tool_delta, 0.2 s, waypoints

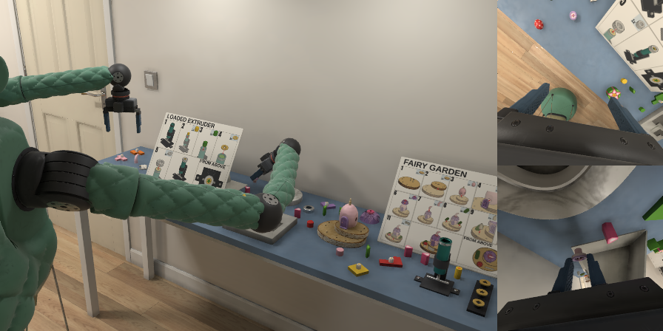R 45 734 1764, -62 71 35, -52 -4 -85, 26. L -476 523 1709, 0 100 0, 100 0 -7, 110. Base. Camera 795, 1 36 93, 100 -2 0

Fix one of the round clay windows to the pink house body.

R489530471500500518497 L500500500500500500500 B500500500
